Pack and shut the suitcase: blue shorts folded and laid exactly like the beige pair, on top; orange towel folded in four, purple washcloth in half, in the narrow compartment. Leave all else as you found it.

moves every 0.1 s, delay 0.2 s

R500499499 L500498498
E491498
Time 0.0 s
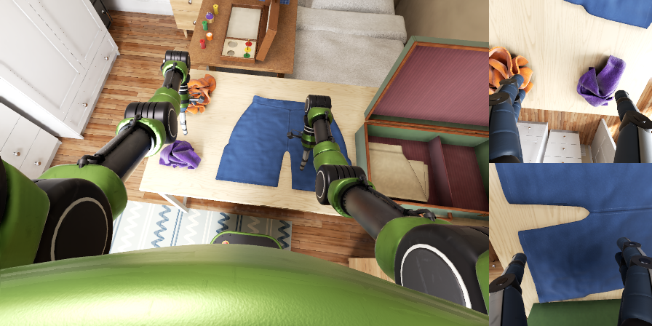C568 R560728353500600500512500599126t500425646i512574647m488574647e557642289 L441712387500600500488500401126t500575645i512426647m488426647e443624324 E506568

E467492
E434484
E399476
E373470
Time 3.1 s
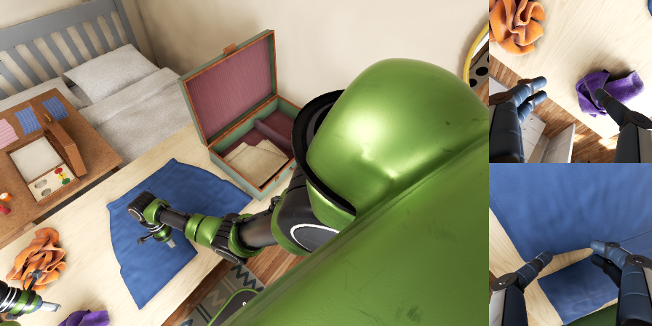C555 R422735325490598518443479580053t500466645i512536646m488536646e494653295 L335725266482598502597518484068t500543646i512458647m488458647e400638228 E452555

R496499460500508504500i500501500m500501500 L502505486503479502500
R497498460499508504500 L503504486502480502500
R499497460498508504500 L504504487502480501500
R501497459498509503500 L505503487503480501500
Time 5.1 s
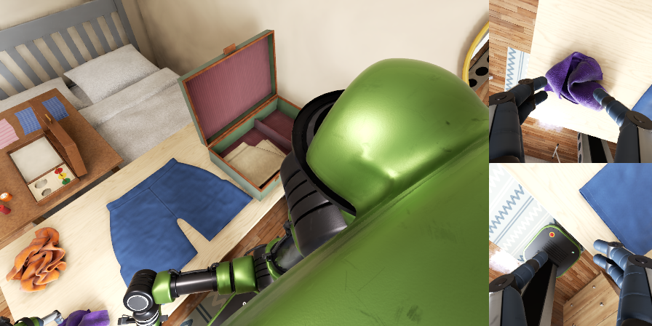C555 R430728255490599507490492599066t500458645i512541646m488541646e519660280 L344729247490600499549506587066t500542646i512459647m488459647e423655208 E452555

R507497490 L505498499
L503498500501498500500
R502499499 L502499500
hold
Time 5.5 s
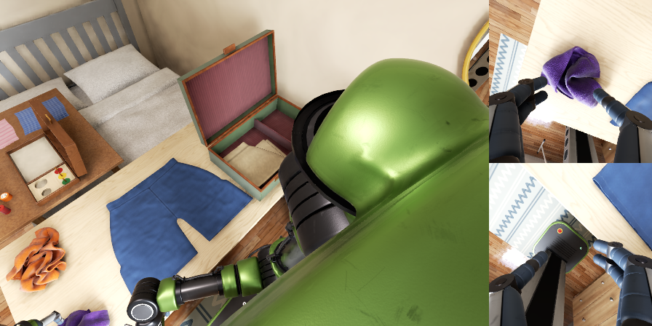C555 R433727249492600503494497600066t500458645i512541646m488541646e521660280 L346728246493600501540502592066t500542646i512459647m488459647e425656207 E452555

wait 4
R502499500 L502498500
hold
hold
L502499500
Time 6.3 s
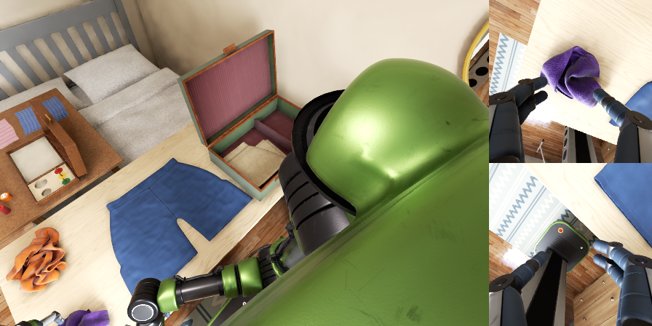C555 R434727248492600502494497600066t500458645i512541646m488541646e522660280 L347728246493600502539501592066t500542646i512459647m488459647e426656207 E452555

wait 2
B504499496
B514498484
B527495467
B538493454
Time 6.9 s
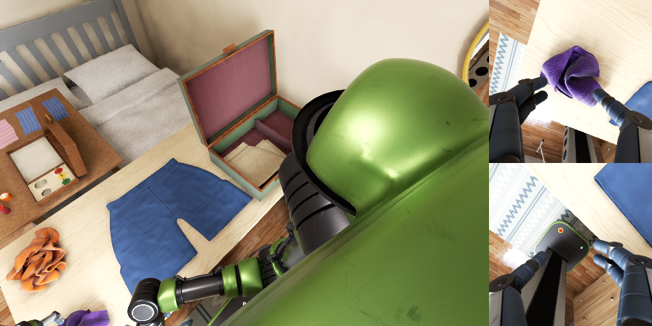C555 R434726249492600502494497600066t500458645i512541646m488541646e522660281 L347728246493600502539501592066t500542646i512459647m488459647e426656207 E452555

B543492450
B540493454
B530495465
B515497481
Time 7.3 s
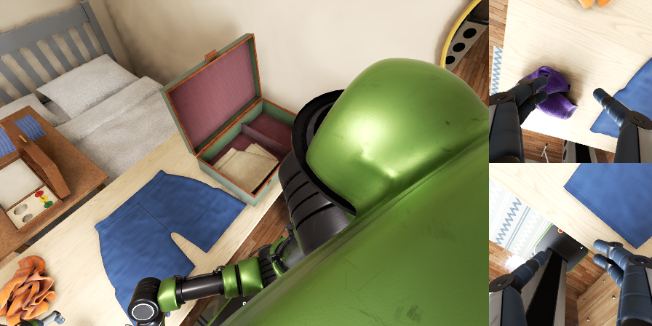C555 R434726249492600502494497600066t500458645i512541646m488541646e521660282 L346728247493600502539501592066t500542646i512459647m488459647e425656208 E452555

hold
B499500499
B500500498
B503500496
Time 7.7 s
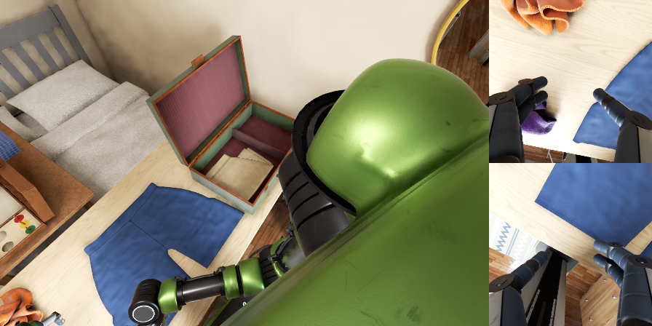C556 R436726246492600502494498600066t500458645i512541646m488541646e525660277 L349728243493600501539502592066t500542646i512459647m488459647e430656203 E452555

B505499495
B507499494
B507499493
B507499493
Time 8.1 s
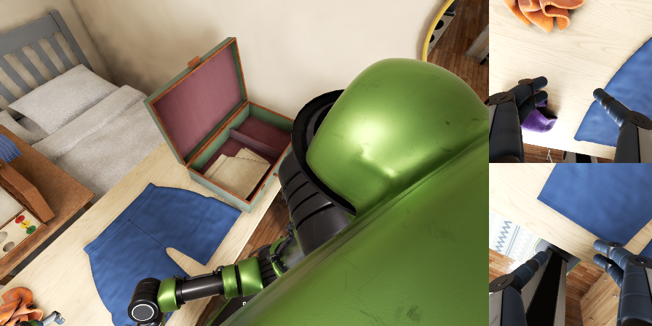C555 R433726249492600503494497600066t500458645i512541646m488541646e521660282 L346727246493600502539501592066t500542646i512459647m488459647e425656208 E452555

B507499492
B508499491
B508499489
B509498488
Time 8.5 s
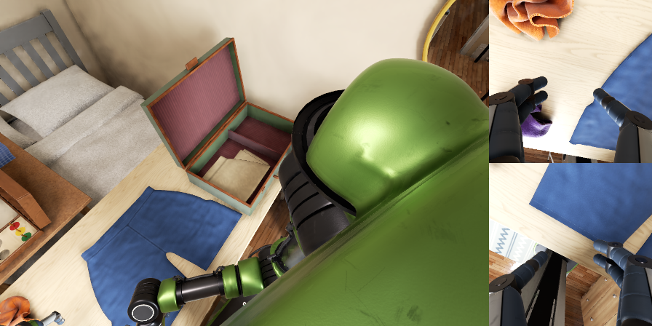C555 R434726248492600502494497600066t500458645i512541646m488541646e522660280 L347728245493600502539501592066t500542646i512459647m488459647e427656206 E452555

B510498488
B511498488
B511499487
B511498487
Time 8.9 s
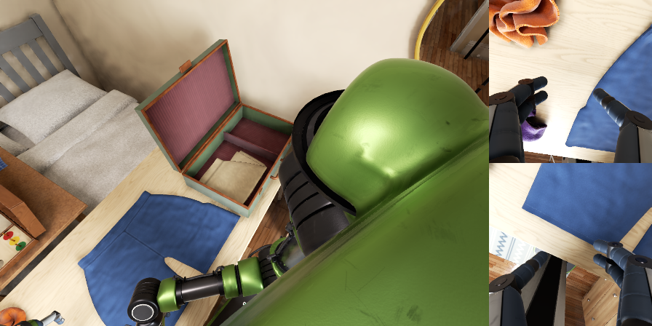C555 R434727249492600502494497600066t500458645i512541646m488541646e522660281 L347728246493600502539501592066t500542646i512459647m488459647e426656207 E452555

B511498487
B511498487
B511499486
B511498486
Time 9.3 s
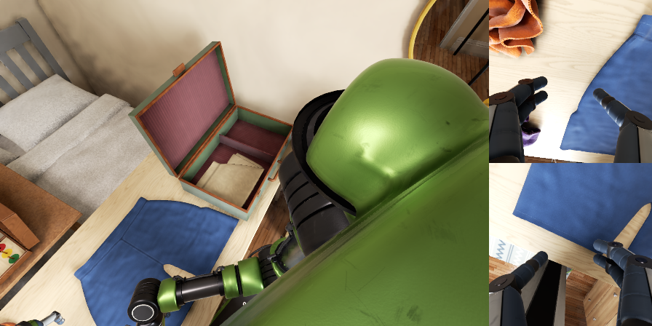C555 R434726248492600502494497600066t500458645i512541646m488541646e522660280 L347728246493600502539501592066t500542646i512459647m488459647e426656207 E452555

L501499500 B511498487
B511498488
B511499488
B511499488
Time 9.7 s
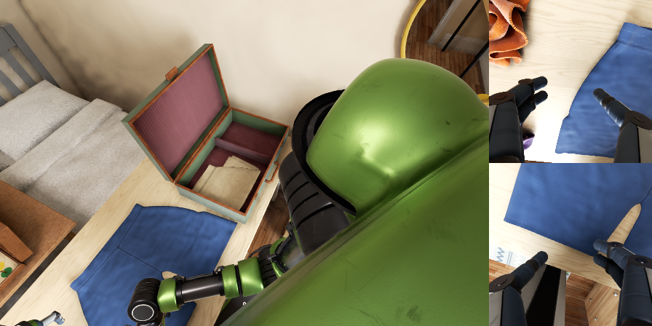C555 R434727248492600502494497600066t500458645i512541646m488541646e522660280 L347728246493600502539501592066t500542646i512459647m488459647e426656207 E452555

B510499488
B509498489
B508498490
B508499491
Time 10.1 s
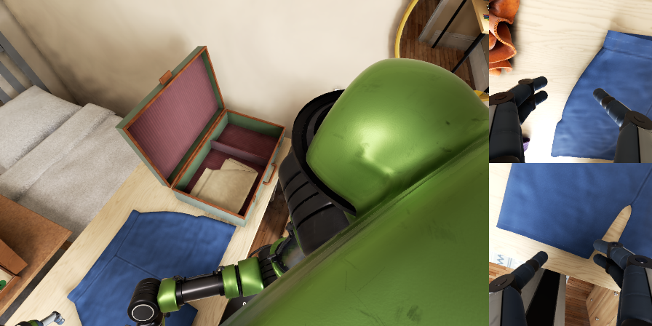C555 R434726248492600502494497600066t500458645i512541646m488541646e522660280 L347728245493600502539501592066t500542646i512459647m488459647e426656207 E452555

B507499492
B506499493
B505499494
B504500494
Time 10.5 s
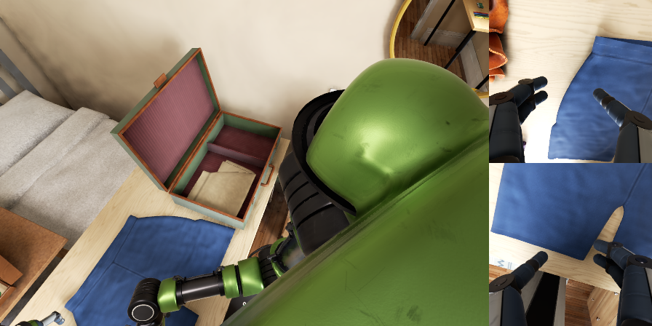C555 R434726248492600502494497600066t500458645i512541646m488541646e522660280 L347728245493600502539501592066t500542646i512459647m488459647e426656207 E452555

B503500496
B502500497
B502499498
hold
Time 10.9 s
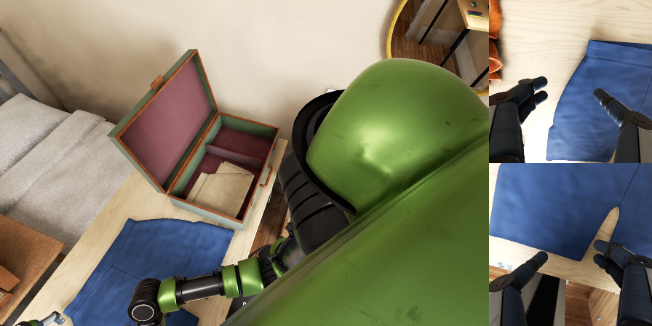C555 R434726248492600502494497600066t500458645i512541646m488541646e522660280 L347728245493600502539501592066t500542646i512459647m488459647e426656207 E452555

hold
hold
hold
hold
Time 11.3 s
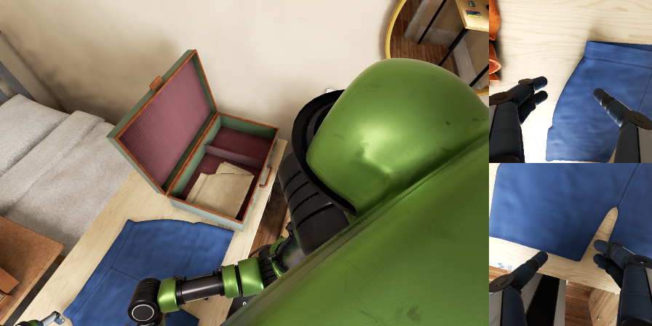C555 R434726248492600502494497600066t500458645i512541646m488541646e522660280 L347728245493600502539501592066t500542646i512459647m488459647e426656207 E452555

hold
hold
hold
hold
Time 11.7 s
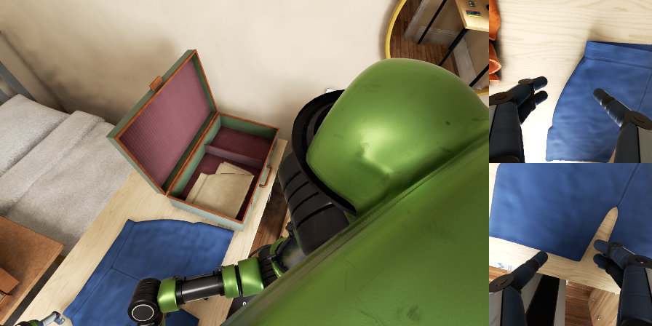C555 R434726248492600502494497600066t500458645i512541646m488541646e522660280 L347728246493600502539501592066t500542646i512459647m488459647e426656207 E452555

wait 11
R501503500e500503500 L501502500e499503500
R501510500e500511500 L501510500e499510500
R501519500e499519500 L501519500e499519500
R501526500e499525500 L501526500e499525500
R501529500e499527500 L501528500e499527500
R501527500e500527500 L501526500e500527500
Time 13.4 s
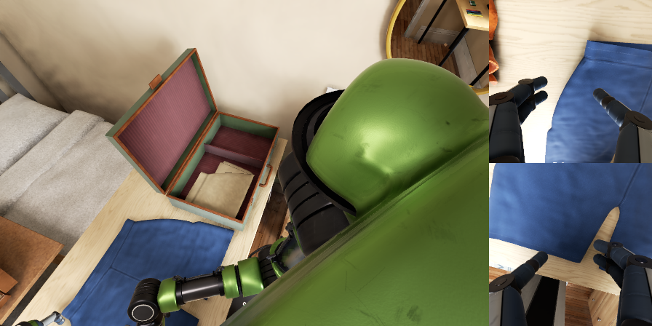C555 R434727248492600502494497600066t500458645i512541646m488541646e522660280 L347728246493600502539501592066t500542646i512459647m488459647e426656207 E452555

R502520500e500523500 L502519500e501523500
R502510500
hold
hold
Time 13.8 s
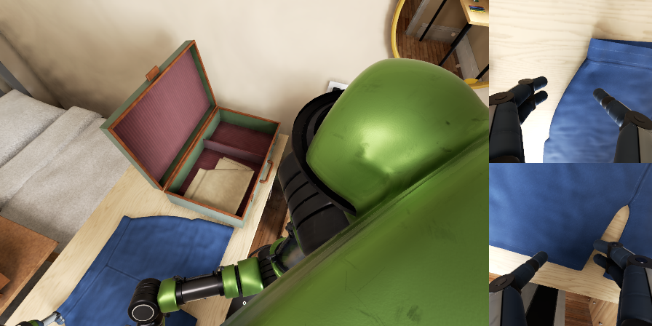C555 R434727248492600502494497600066t500458645i512541646m488541646e522660280 L347728245493600502539501592066t500542646i512459647m488459647e426656207 E452555

hold
hold
hold
E511502
